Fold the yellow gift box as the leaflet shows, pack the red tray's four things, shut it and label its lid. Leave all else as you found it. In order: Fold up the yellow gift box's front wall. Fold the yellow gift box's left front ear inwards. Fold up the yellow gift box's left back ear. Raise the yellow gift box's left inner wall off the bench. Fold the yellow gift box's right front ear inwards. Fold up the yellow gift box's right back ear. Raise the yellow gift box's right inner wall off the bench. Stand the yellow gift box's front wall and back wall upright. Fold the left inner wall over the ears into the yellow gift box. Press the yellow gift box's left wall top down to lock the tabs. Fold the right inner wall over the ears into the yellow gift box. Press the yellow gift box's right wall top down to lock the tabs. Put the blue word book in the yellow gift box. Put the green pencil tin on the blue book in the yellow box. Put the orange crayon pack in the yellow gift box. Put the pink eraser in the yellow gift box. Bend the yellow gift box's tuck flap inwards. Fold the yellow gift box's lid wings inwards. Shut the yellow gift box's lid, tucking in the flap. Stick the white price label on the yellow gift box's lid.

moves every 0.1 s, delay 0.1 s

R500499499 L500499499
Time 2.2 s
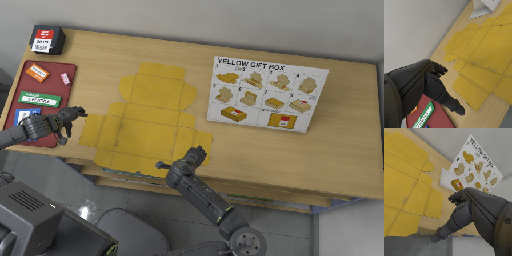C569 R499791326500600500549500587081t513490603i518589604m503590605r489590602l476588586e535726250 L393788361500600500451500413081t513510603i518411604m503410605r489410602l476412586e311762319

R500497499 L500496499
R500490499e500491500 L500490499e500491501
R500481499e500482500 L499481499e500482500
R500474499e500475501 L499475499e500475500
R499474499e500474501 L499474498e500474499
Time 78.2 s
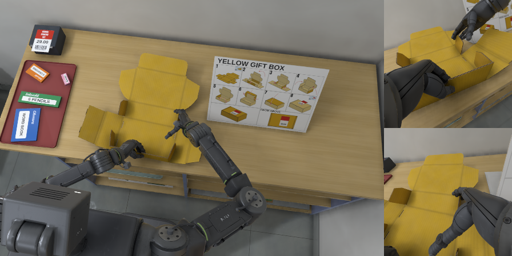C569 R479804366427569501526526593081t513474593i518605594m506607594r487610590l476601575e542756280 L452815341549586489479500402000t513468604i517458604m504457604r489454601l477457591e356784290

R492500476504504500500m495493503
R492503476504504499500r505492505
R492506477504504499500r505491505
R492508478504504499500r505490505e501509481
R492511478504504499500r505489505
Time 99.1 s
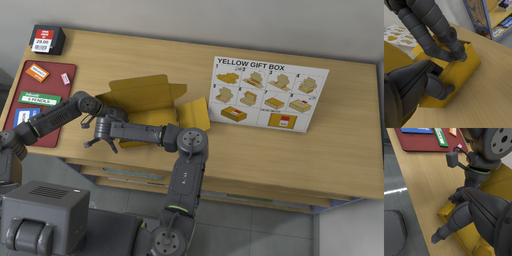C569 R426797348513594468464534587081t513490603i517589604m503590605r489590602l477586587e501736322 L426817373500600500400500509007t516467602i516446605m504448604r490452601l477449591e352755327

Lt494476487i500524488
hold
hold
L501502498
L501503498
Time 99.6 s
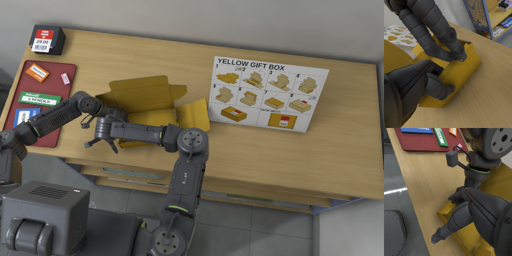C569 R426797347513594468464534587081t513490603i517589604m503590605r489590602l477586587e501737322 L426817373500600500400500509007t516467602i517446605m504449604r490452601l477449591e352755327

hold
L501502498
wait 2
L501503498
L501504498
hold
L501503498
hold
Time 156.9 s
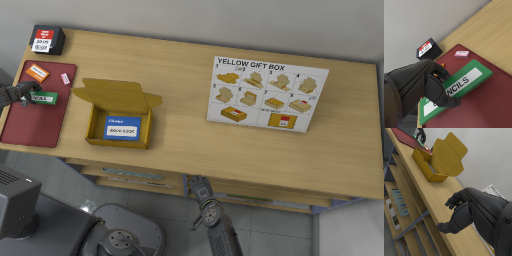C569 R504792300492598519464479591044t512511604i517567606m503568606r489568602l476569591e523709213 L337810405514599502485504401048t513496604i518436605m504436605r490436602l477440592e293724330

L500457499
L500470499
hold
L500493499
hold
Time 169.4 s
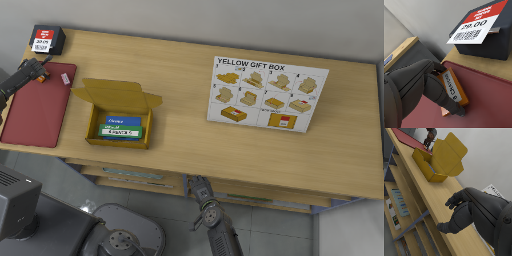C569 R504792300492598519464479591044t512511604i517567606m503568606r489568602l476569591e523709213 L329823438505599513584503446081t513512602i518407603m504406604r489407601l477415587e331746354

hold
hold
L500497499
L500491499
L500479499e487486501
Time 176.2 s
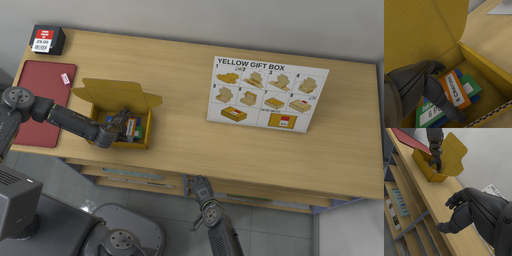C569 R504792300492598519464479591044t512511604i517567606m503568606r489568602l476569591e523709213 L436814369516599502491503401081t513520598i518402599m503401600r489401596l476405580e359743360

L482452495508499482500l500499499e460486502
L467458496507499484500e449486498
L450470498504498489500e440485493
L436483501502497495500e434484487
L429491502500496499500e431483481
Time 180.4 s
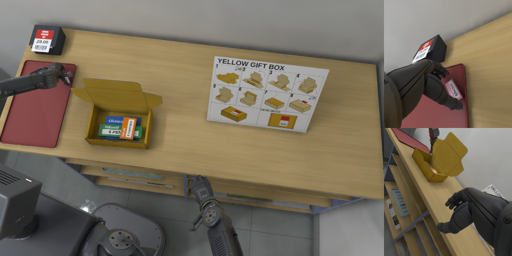C569 R504792300492598519464479591044t512511604i517567606m503568606r489568602l476569591e523709213 L361820430512599509538504408069t513503605i518421605m504421605r490420602l477420590e326735356

Lt500492502i500504501m500502500
Lt499497500i500499500m499500500
Li500498499m500499500
hold
Lt499497499
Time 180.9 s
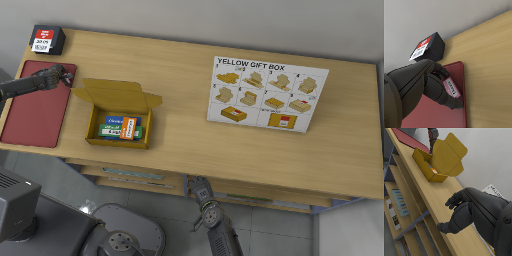C569 R504792300492598519464479591044t512511604i517567606m503568606r489568602l476569591e523709213 L361821430513599508538502407068t513502604i518421605m503421605r490420602l477420590e327735356

L499506499
L499502499t499496500
L497501500
L496501502t498497500
L495502502
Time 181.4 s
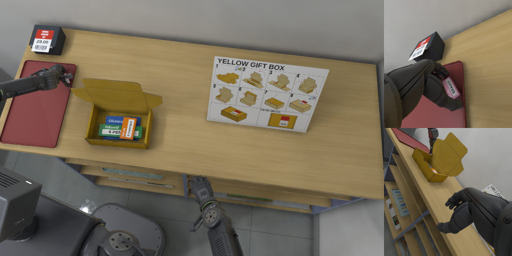C569 R504792300492598519464479591044t512511604i517567606m503568606r489568602l476569591e523709213 L361821430512599507538502407068t513501604i518421605m504421605r490420602l477420590e327735356

L495505501
L498504499t500501501
L499503498t501502501
hold
Lt501502500
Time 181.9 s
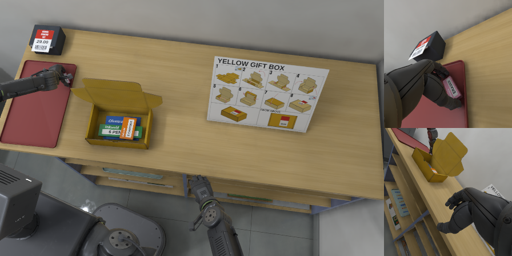C569 R504792300492598519464479591044t512511604i517567606m503568606r489568602l476569591e523709213 L360822431512599509538504408066t512499605i518421605m504421605r490420602l477420590e327736356

hold
hold
Lt501497500i500507501m500505500r500505500l500504502
hold
Lt501496500i500506500m500505500r500505500l500504502
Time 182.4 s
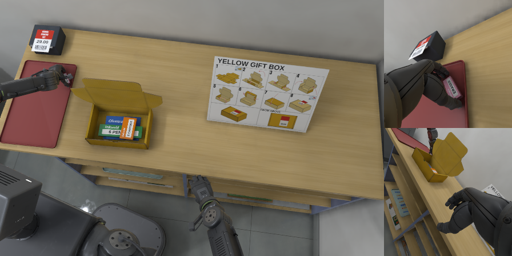C569 R504792300492598519464479591044t512511604i517567606m503568606r489568602l476569591e523709213 L360822431512599509538504407063t512499605i518424606m504423605r490423602l477422591e327736356

Lt500495500i500503500m500505500r500505500l500504501
Li500503500m500505500r500505500l500506501
Lt501495500i500504500m500505500r500505500l500504500
Lt501494500i500504500m500505500r500505500l500501499
Li500504500m500505500r500505500l499498498
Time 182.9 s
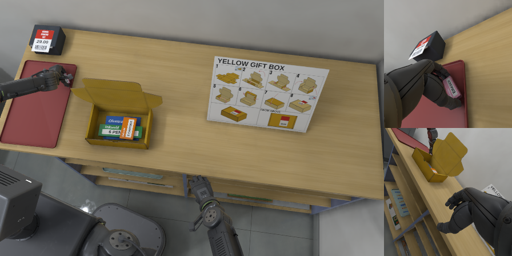C569 R504792300492598519464479591044t512511604i517567606m503568606r489568602l476569591e523709213 L360822430512599509538504408055t512498604i518430606m504430605r490430602l478432593e327736356

Lt501499500i500499500m500505500r500505500l499497498
Lm500505500r500505500
Lt500497501i500501500m500501500r500503500l500503499
Lt500491501i500504500l500506500
Lt501486500i500506499m500502499
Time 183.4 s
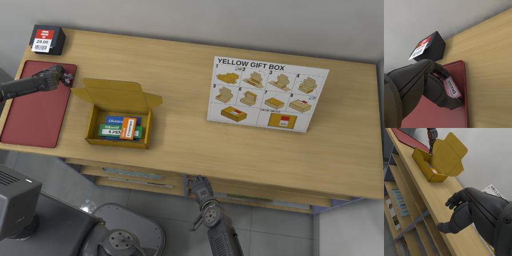C569 R504792300492598519464479591044t512511604i517567606m503568606r489568602l476569591e523709213 L360822431511599509538504408054t512498604i518431606m504432606r490437602l477432592e327736356

Lt501484499i500507499m500504499
hold
hold
Lm500505500r500501500l500501500
Lt501485499i500507499m500505499
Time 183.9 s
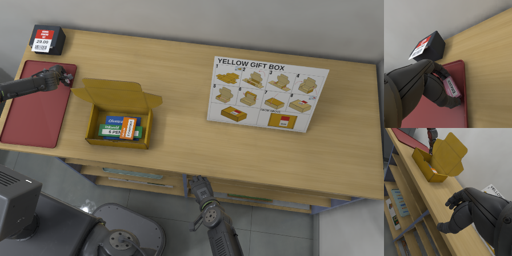C569 R504792300492598519464479591044t512511604i517567606m503568606r489568602l476569591e523709213 L360822430512599509538504408051t512496604i518432605m504432605r490437602l477435592e327736356

L499498500l500501500e501496502
L499492500
L499481500
L499467499
L499456498
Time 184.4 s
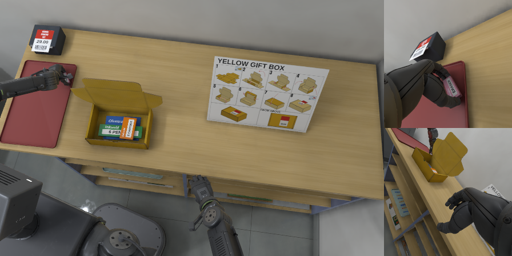C569 R504792300492598519464479591044t512511604i517567606m503568606r489568602l476569591e523709213 L360821431511599509538504407050t513495604i518432605m504432605r490438602l477436592e326734356

L499449498
L500450499e485475497
L500457500
L500469500
L499482499
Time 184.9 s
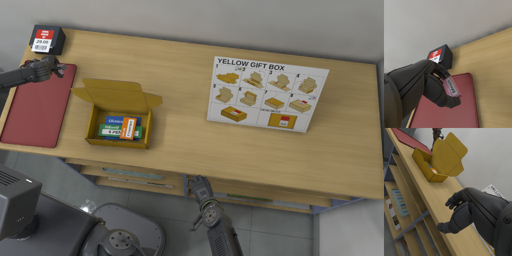C569 R504792300492598519464479591044t512511604i517567606m503568606r489568602l476569591e523709213 L360802431511599509538504408050t513495604i518432605m504432605r490438602l477437592e319725355

hold
L500497499
hold
hold
L497498485501502499500
L495496469501505498500
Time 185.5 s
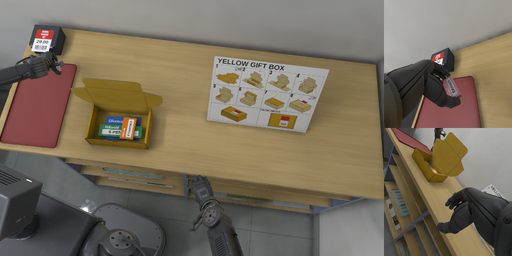C569 R504792300492598519464479591044t512511604i517567606m503568606r489568602l476569591e523709212 L360798431511599509538504408050t513495604i518432605m504432605r490438602l477437592e317723354

L492494450502508497500
L491493439503510495500
L490493432504511495500
L491493430504512494500
L494494429503512495500
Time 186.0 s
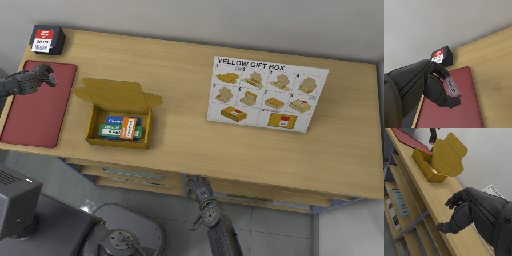C569 R504792300492598519464479591044t512511604i517567606m503568606r489568602l476569591e523709212 L358796413516598511529506404050t513495604i518432605m504432605r490438602l477437592e303721343

L498494430503512494500
L508495431503512494500
L519496434503513494500
L534498442503512495500
L546500453503511495500
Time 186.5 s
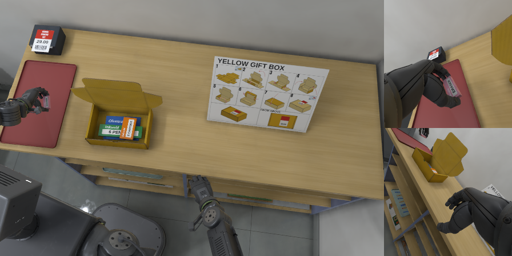C569 R504792300492598519464479591044t512511604i517567606m503568606r489568602l476569591e523710213 L358794385525596513513510401050t513495604i518432605m504432605r490438602l477437592e290719326

L557502466502509496500e521511533
L564504477502508496500e532515546
L568504486501507497500e545518554
L569505492501506497500e550520553
L569505494501505498500e556521550
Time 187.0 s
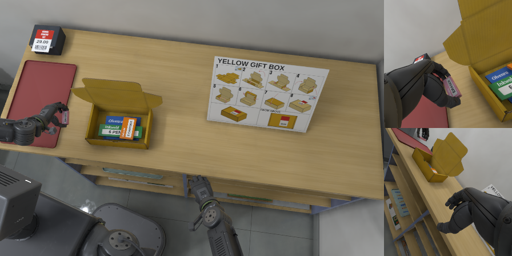C569 R504792300492598519464479591044t512511604i517567606m503568606r489568602l476569591e523709213 L383795371533594512500513401050t513495604i518432605m504432605r490438602l477437592e303725342

L568505495501504498500t500487500i500508500e560522544
L568505495501504498500e562521538
L565508496501504500500e564520532
L554517497498504505500e561517525
L540526498495503511500e556514519
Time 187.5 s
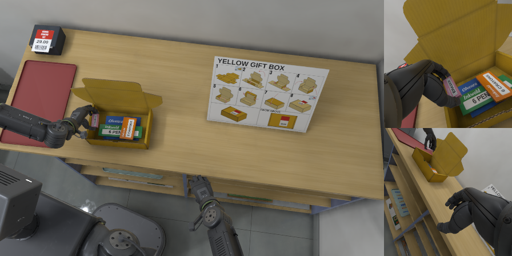C569 R504792300492598519464479591044t512511604i517567606m503568606r489568602l476569591e523709213 L411798370535593511494514401050t512495604i518432606m504432605r490438602l477437592e328734357

L523532499493502516500e547511513
L511534499493501517500e538508509
L503532499495500513500
L500529499497500508500
L499526499
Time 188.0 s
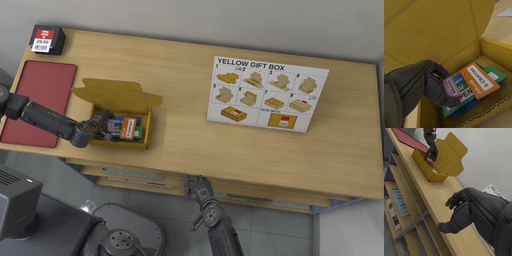C569 R504792300492598519464479591044t512511604i517567606m503568606r489568602l476569591e523709213 L419810369517598504490505401050t512495604i518432606m504432605r490438602l477437592e342737361

L498522500
L498515500
hold
hold
hold
